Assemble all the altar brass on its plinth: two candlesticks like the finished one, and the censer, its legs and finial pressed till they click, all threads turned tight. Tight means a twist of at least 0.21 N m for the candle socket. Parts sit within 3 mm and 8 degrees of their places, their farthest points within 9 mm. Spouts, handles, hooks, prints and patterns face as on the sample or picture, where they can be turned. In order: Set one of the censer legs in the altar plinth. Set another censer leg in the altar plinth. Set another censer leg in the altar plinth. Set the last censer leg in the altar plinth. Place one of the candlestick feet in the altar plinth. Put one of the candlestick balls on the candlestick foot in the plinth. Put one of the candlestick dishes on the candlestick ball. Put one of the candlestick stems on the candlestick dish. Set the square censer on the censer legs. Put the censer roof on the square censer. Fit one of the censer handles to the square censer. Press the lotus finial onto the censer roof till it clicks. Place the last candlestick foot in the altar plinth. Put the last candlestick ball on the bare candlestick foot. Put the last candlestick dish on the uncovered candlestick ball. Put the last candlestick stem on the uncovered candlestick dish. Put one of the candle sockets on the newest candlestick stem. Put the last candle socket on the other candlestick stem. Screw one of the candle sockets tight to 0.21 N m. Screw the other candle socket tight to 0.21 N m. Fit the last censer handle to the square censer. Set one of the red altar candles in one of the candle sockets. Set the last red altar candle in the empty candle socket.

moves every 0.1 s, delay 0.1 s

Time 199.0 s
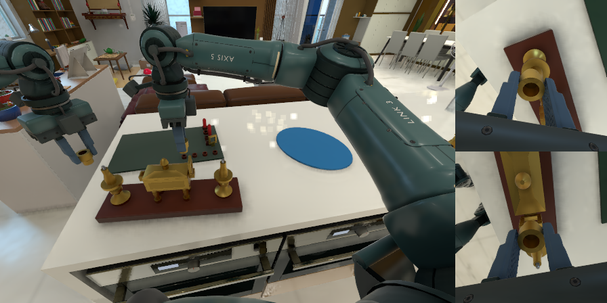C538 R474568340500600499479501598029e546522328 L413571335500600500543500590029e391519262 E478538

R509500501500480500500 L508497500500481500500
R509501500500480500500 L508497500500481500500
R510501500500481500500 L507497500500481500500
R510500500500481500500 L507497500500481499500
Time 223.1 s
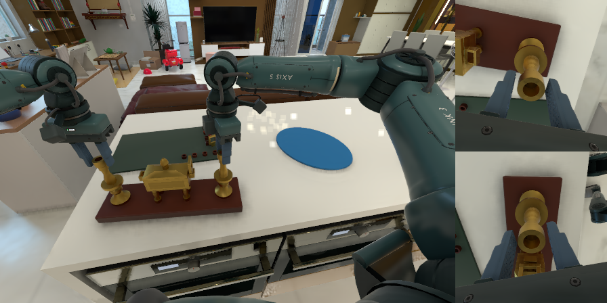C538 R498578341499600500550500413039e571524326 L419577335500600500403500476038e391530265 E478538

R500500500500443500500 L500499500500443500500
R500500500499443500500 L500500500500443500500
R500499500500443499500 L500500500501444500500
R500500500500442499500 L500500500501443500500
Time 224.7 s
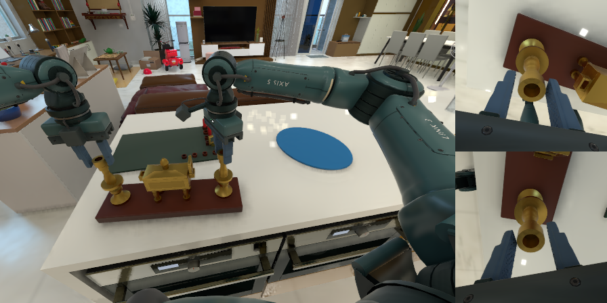C538 R498578341500600500428500569039e570532327 L419577335500600500587500549038e392524265 E478538

R500501500500443499500 L500500500500444500500
R500500500500443500500 L500500500500443500500
R500499500500443500500 L500500500500443500500
R500500500500443499500e500500500 L500500500500443500500
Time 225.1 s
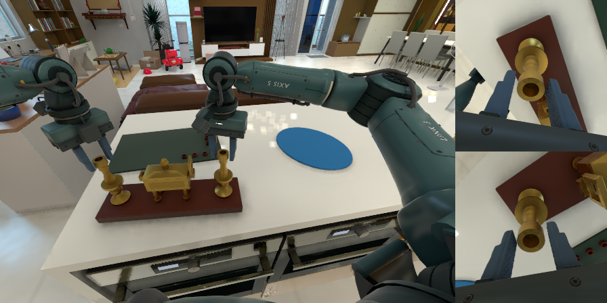C538 R498578341500600501400500504039e571534327 L419577335501600500533500594038e392523265 E478538

R500500500500443499500 L500500500500443500500e502492499
R499500500500443499500 L500500500500443500500
R500500500500443500500 L500500500500443501500
R500500500500447500500 L500500500500447500500
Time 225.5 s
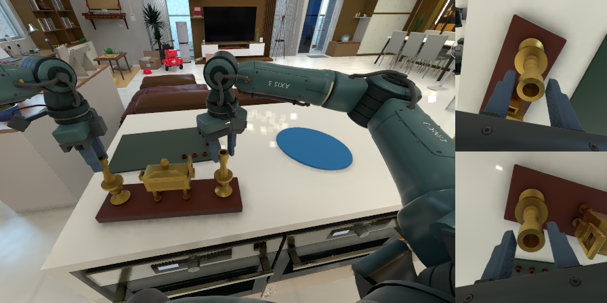C538 R498578341500600501429500429039e571535327 L419577335501600500453500588038e393520264 E478538

R500500500500466500500 L500500500500466500500
R500500500500487499500 L499500499500487500500
hold
R500500500500500500461 L500500500500500500462
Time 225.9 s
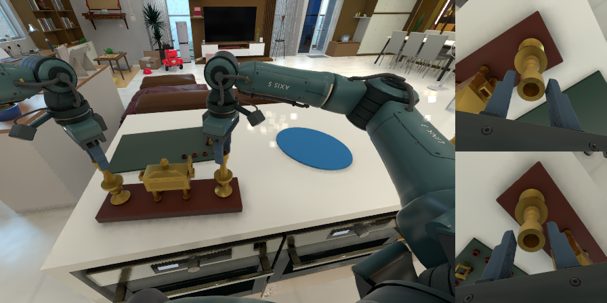C538 R498578341500600500463500407039e570535327 L419577335500600500422500562038e393519264 E478538

hold
hold
hold
hold
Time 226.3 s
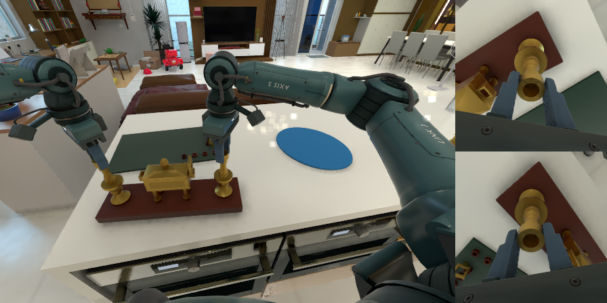C538 R498578341499600500463500407029e570535327 L419577335500600500422500562029e393519264 E478538

hold
R500500500500523500500 L500500500500523500500
R500500500500546500500 L500500500500546500500
R500500500500556500500e501494499 L500500500500556500500
R500500500500557501500 L500500500500557500500
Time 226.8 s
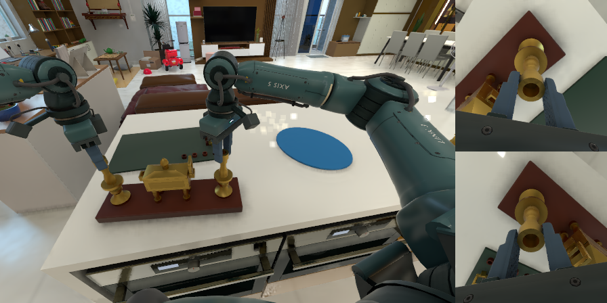C538 R498578341500600500428500430029e570534327 L419577335500600500454500589029e393521264 E478538

R500500500500557501500 L500500500500557500500e499503501
R500500500500557501500 L500500500499557500500
R500500500501557501500 L500500500499556500500
R500500500501557501500 L500500500499557500500
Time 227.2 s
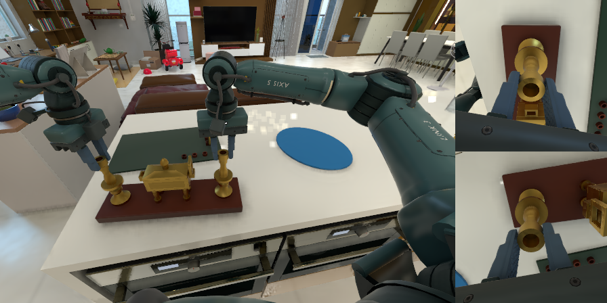C538 R498578341501600500400501506029e570533327 L419577335500600500534500594029e392523264 E478538

R500500500501557501500 L500500500499557500500
R500500500501557501500 L500500500499557500500
R500500500501557501500 L500500500499557500500
R500500500501557501500e501495499 L500500500499557500500
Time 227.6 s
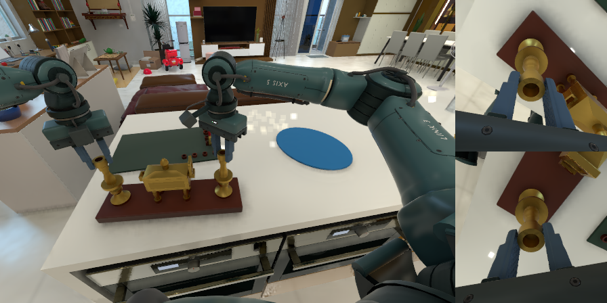C538 R498578341501600499437501577029e570532327 L419577335500600500592500538029e392525265 E478538

R500500500502557501500 L500500500499557501500
R500500500502557500500 L500500500499557501500
R500500500502557500500 L500500500499557501500
R500500500502557500500e500494499 L499500500499557501500
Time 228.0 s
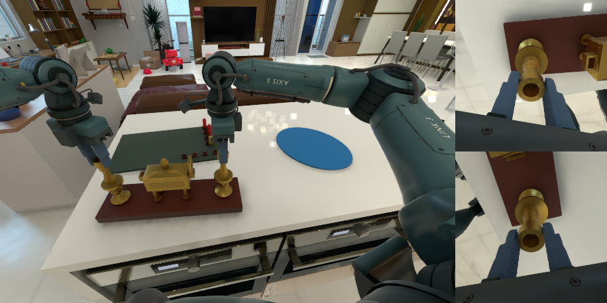C538 R498578341501600498515502599029e570531327 L419577335500600500591500458029e391527265 E478538

R500500500502557500500 L499500500500557501500
R500500500502556500500 L499500500500556501500
R500500500502556500500 L499500500500556501500e500500500
R500500501502557499500 L499500500500556501500
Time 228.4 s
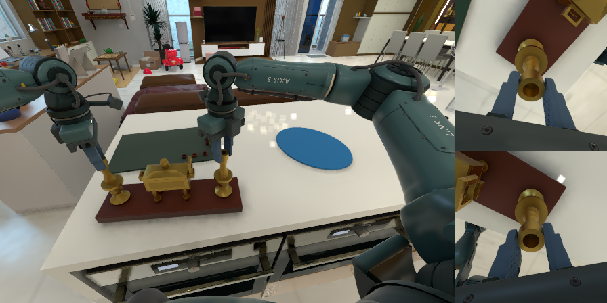C538 R498578341500600498582501557029e571529327 L419577335500600500530500405029e391529265 E478538

R500500501502557499500 L499500500500557501500
R500500501501557499500e502492498 L499500500500557501500
R500500501501557499500 L499500500500557501500
R501500501501558499500 L499500501500557501500
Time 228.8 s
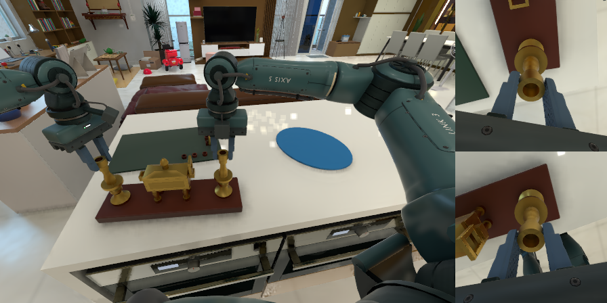C538 R498578341499600498597501477029e571527326 L419577335500600500450500413029e391530265 E478538

R501500501501557499500 L499500501500557501500
R501500501501557499500 L499500501501557501500
R501500501501557499500 L499500501501557500500
R501500501500553499500e499494499 L500500501501553500500
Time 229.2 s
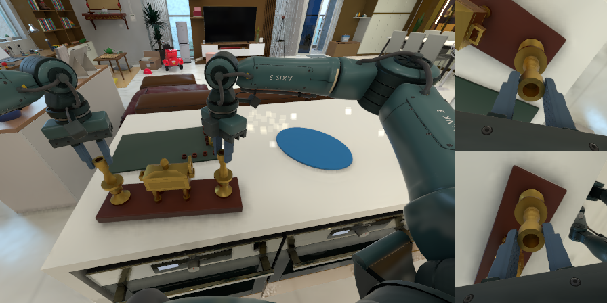C538 R498578341499600499549500413029e571525326 L419578335500600500402500478029e391531265 E478538

R501500501500534499500 L500500501501534500500
R501500501500513499500
L500499501501502500500
hold
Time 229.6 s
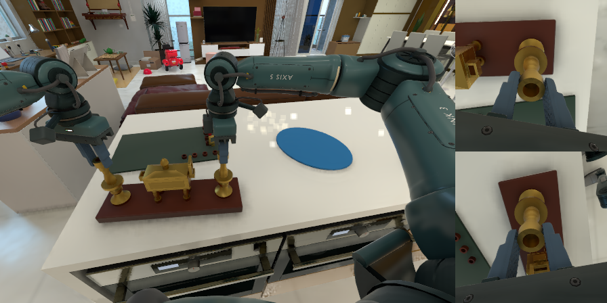C538 R498579341499600500510500401029e571524326 L419578335500600500402500518029e391532265 E478538

R501500501500500499510 L500499501501500500510
R501500501500500499509 L500499501501500500509
R500501500
L500501500500500500500
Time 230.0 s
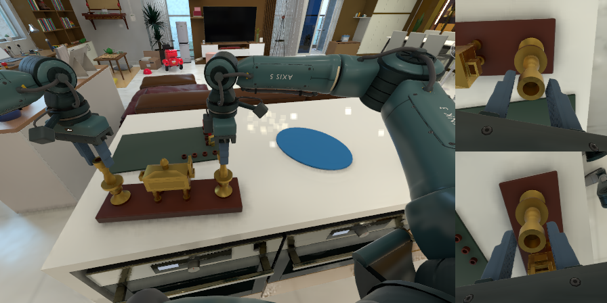C538 R498579341499600500510500401038e571524325 L419577335500600501402500518038e391532265 E478538

R500500499500496500500 L500501499500496500500
R500500500500477500500 L500501500500477500500
R500500500500456500500 L500500500500456500500e501495500
R500500500500445499500 L500500500500445500500
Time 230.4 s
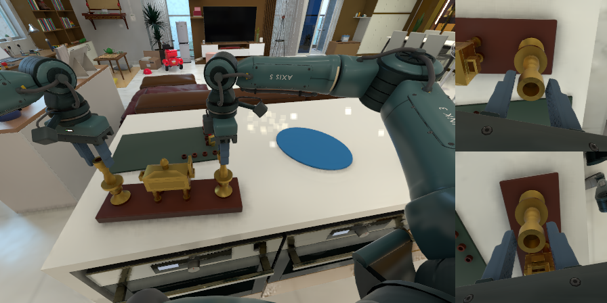C538 R498579341499600500532500405038e571525326 L419578335500600501400500496038e391531265 E478538

R500500500500444499500e499503501 L500499500500444500500
R500500500500443500500 L500500500500444500500
R500500500500442500500 L500500500500443500500
R501500500500443499500 L500500500501443500500
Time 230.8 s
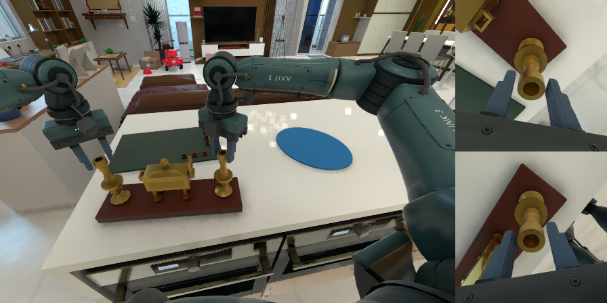C538 R498579341500600499591500459038e571527326 L419577335500600500435500424038e391529265 E478538

R500500500500444499500 L500500500501444500500
R500500500500443500500e500501500 L500500500500443500500
R500500500500443500500 L500500500500443500500e502494501
R500500500500443500500 L500500500500443500500
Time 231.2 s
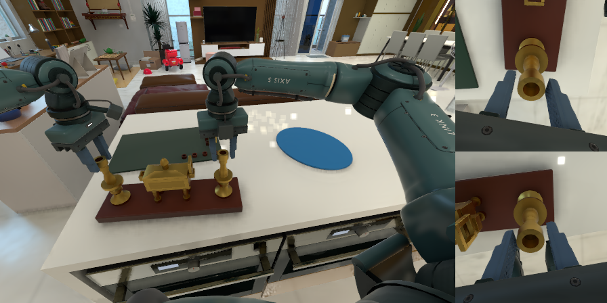C538 R498578341500600500592500539038e571528326 L419577335500600500511500401038e392528265 E478538

R500500500500443499500 L500500500501443500500
R500500500500442499500 L500501500500443500500
R500500500500443499500 L500500500500443500500
R500500500499443500500 L500499500500443500500
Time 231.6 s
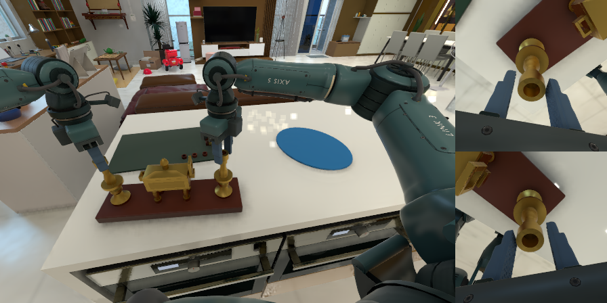C538 R498579341501600500533500594038e570530327 L419578335500600499581500441038e392527265 E478538

R500500500499443500500 L501499500501443500500
R500500500500443500500 L501500500501443500500e501493499
R500500500500443499500 L500501500500443500500
R500500500500443499500e500500500 L500500500500443500500
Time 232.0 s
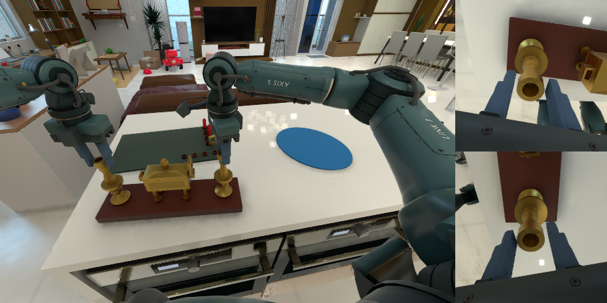C538 R498578341500600500453500588038e570532327 L419577335500600500598500519038e392525265 E478538

R499500500500443500500 L500500500500443500500
R500500500500443500500 L500500500500444500500
R500500500500443500500 L500500500500443500500
R500500500500443499500 L500500500500443500500
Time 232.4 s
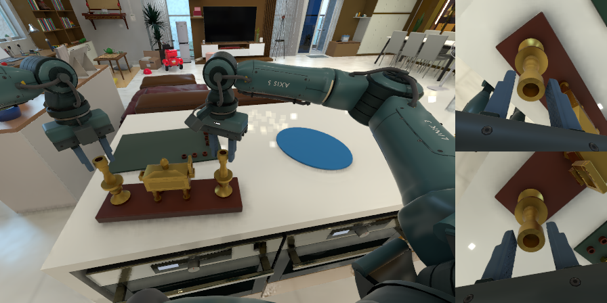C538 R498578341500600501403500525038e571533327 L419577335501600500552500585038e392523265 E478538

R500500500500443499500 L500500500500443500500
R500500500500443499500e500500500 L500500500500443500500
R500500500500443500500 L500500500500443500500
R500500500500443500500 L500500500500444500500e503490499
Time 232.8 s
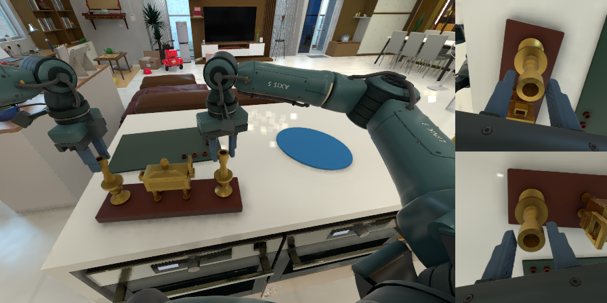C538 R498579341500600501416500445038e571534327 L419577335501600500472500596038e393522264 E478538

R500500500500447500500 L500500500500447500500
R500500500500466499500 L500500500500466500500
L500500500500487500500
R499500500500498500500
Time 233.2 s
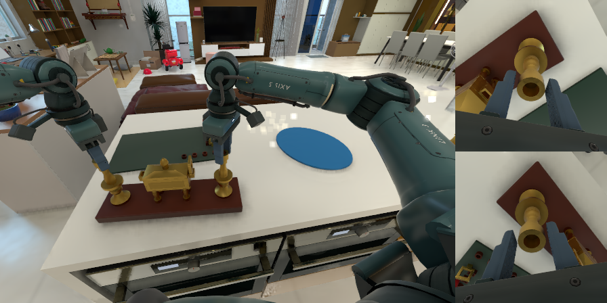C538 R498578341500600500463500407038e570535327 L419578335501600500422500563038e393519264 E478538

R500500500500500500462 L500500500500500500462
L500500500
hold
hold
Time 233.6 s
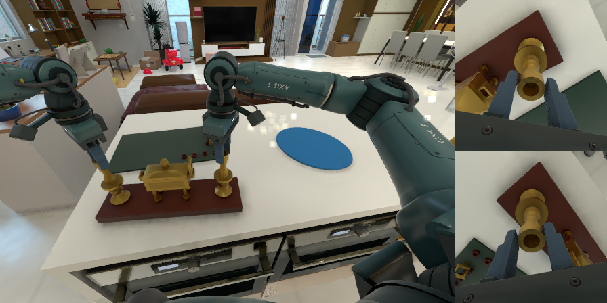C538 R498579341499600500463500407030e570535327 L419577335501600500422500563029e393519264 E478538

hold
hold
R500500501500523500500 L500500500500523500500
R500500501500546500500 L500500500500546500500
R500500501500557501500 L499500500500557500500
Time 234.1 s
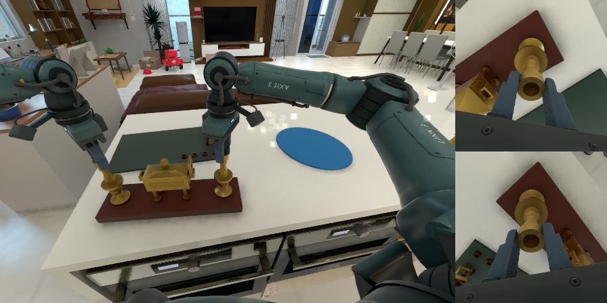C538 R498579341500600500436500423029e570535328 L419577335501600500446500584029e393520264 E478538

R500500501500557501500e502495499 L499500500500557500500
R500500501500558501500 L499500500500557500500
R500500501501558501500 L499500500500556500500
R500500501501558501500 L499500500500556500500
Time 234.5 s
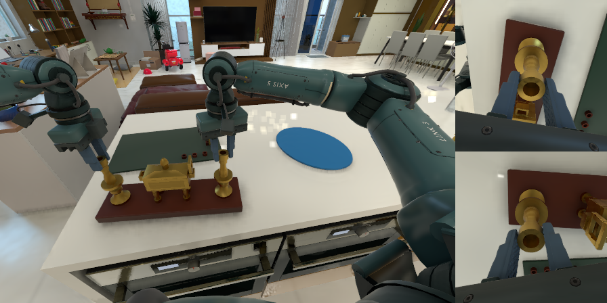C538 R498578341501600500400501495029e570533327 L419577335501600500525500597029e392523264 E478538

R500500501501557501500 L499500501500557500500
R501500501501557501500e502495499 L499500501500557500500
R501500501501557501500 L499500501500557500500
R501500501502557501500 L499500501500556500500
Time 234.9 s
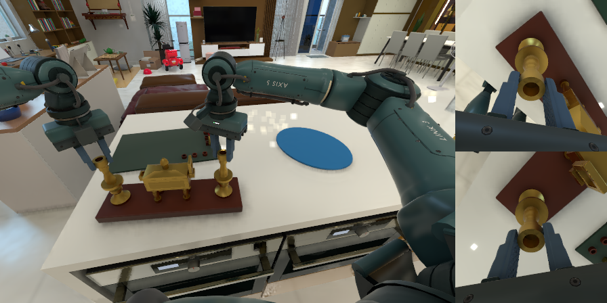C538 R498579341501600499429501570029e570532327 L419578335501600500588500547029e392525265 E478538

R501500501502557501500 L499500501500557500500
R501501501502557500500 L499500501500557501500
R501501501502555500500e501495499 L500500501500554501500
R500500500500488500500 L500500500500488500500
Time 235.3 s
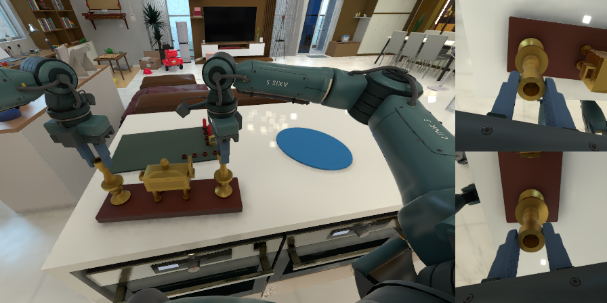C538 R498579341501600498501502600029e570531327 L419578335500600500595500470029e391527265 E478538

hold
hold
hold
hold
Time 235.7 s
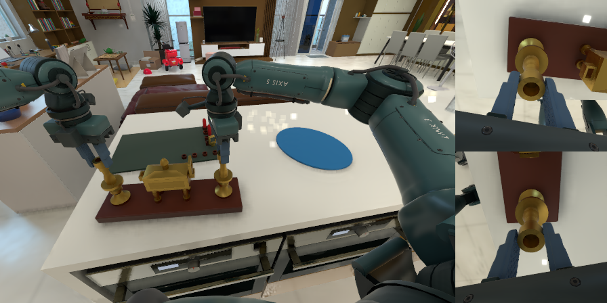C538 R498579341501600499473502596029e570532327 L419578335500600500600500497029e391527265 E478538

R500500500500503500500 L500500500500504500500
R500500500500507500500 L500500500500507500500
R500500500500510500500 L500500500500510500500
R500500500500510500500 L500500500500510500500
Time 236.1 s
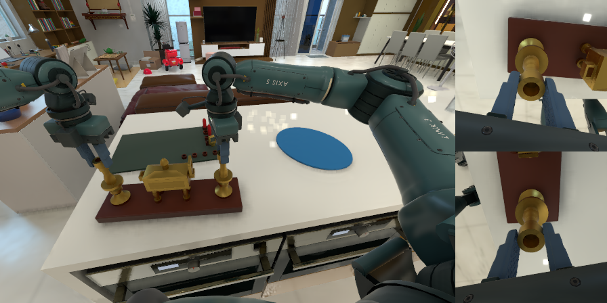C538 R498579341501600499478502598029e570532327 L419578335500600500600500492029e391527265 E478538

R500500500500507500500 L500500500500507500500
hold
hold
L500500500500503500500
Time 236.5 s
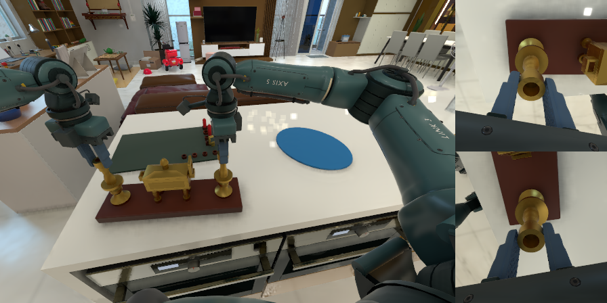C538 R498579341501600498485502599029e570532327 L419578335500600500599500485029e391527265 E478538

L500500500500505500500
L500500500500506500500
L500500500500506500500
hold
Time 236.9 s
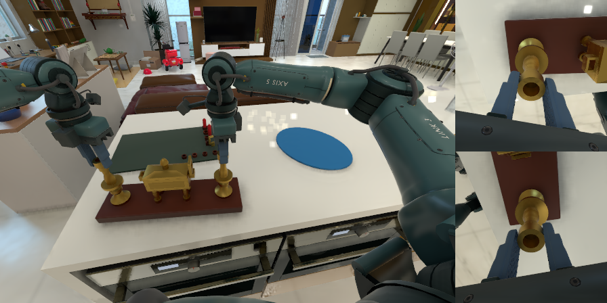C538 R498579341501600498485502599029e570532327 L419578335500600500598500480029e391527265 E478538

hold
R500500500500501500510 L500500500500502500510
R500500500500501500509 L500500500500502500509
hold
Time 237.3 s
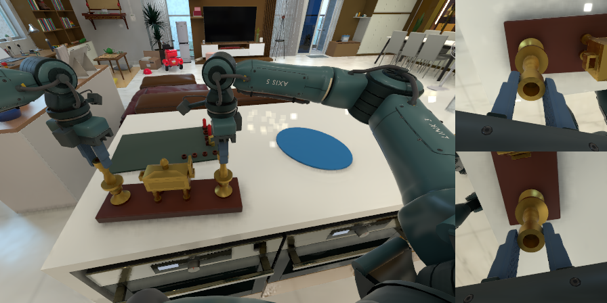C538 R498579341501600498486502599036e570532327 L419578335500600500597500478035e391527265 E478538

hold
R500499500 L500499500
R500492500 L500494500
R501485501 L501488500
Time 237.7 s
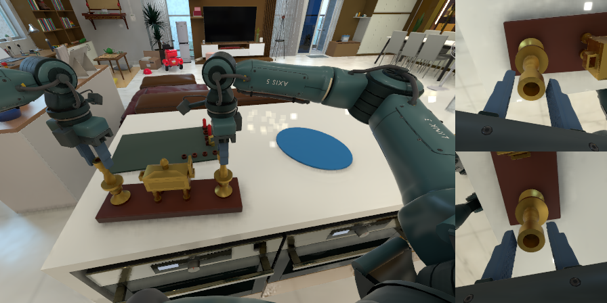C538 R498578341501600498486502599038e570531327 L419577334500600500597500477038e391527265 E478538

R506480503 L501480500
R513481507500501500500 L500476500
R526492514500503500500 L500482500
R538505520500505500500 L500491500
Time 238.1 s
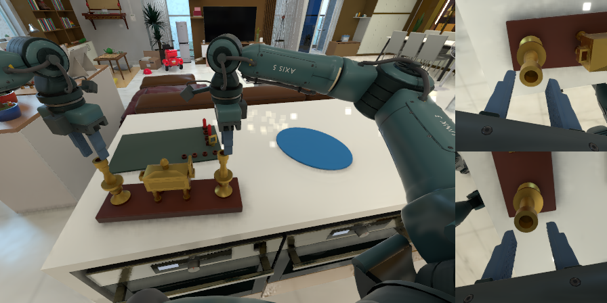C538 R504571344501600499488501599038e574529326 L419568335500600500597500477038e393523265 E478538

R544514523500505500500
R544518524500505500481
R543519523500505500500 L500500500
R543518524500505500500
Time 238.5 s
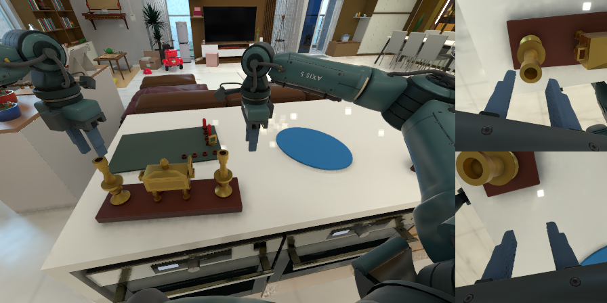C538 R522578354500600498496502600029e587534321 L419568334500600500597500477038e393523265 E478538

R543518523500505500500
R543518523501505500500
R543519523501505500500
R544519524500505500500e516505489
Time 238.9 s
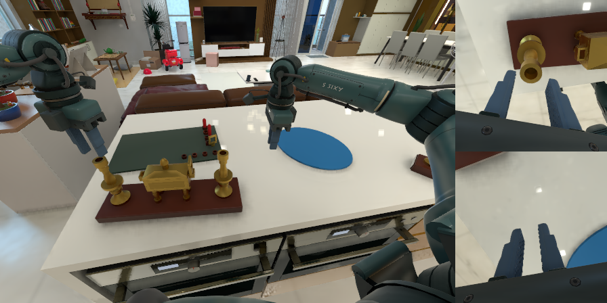C538 R541585363499600499503501600019e597538315 L419568335500600500597500477038e393523265 E478538

R543518524500505500500e512504491
R541517522501505500500e511503491 L500500500
R533514517501504500500
R523509512500503500500
